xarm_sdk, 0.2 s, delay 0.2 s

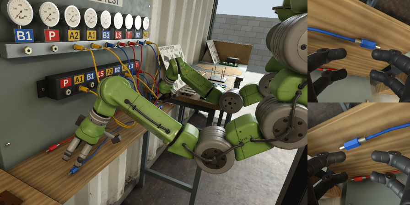R 589 -306 41, 39 -20 -90, 39 92 -3, 35, tips 18 -25 131, 18 25 131, -18 26 131, -18 -26 130. L 591 311 43, 40 20 -90, -39 92 3, 35, tips 18 25 130, 18 -25 131, -18 -26 131, -18 26 130. Base. Camera 176 708 452, 37 -86 -36, -90 -43 10
right.set_servo_cartesian([588.9, -305.9, 40.9, -177.9, 25.8, 158.0])
right.set_gripper_position(234)
right.move_thumb(18.4, -25.3, 130.6)
right.move_index(18.4, 25.5, 130.7)
right.move_middle(-18.4, 25.7, 130.5)
right.move_ring(-18.4, -25.6, 130.4)
left.set_servo_cartesian([590.8, 311.4, 42.9, 178.2, 26.3, -158.0])
left.set_gripper_position(233)
left.move_thumb(18.2, 25.4, 130.5)
left.move_index(18.4, -25.2, 130.8)
left.move_middle(-18.4, -25.7, 130.9)
left.move_ring(-18.4, 25.6, 130.2)
base.move(0.0, 0.0, 0.0)

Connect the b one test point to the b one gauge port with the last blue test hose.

right.set_servo_cartesian([590.9, -305.1, 43.1, -180.1, 28.7, 147.9])
right.move_thumb(18.3, -25.6, 130.7)
right.move_index(18.4, 25.6, 130.6)
right.move_middle(-18.4, 25.8, 130.5)
right.move_ring(-18.4, -25.7, 130.3)
left.set_servo_cartesian([591.5, 309.8, 44.6, 179.9, 29.3, -148.1])
left.move_thumb(18.2, 25.3, 130.5)
left.move_index(18.4, -25.0, 130.7)
left.move_middle(-18.4, -26.4, 130.9)
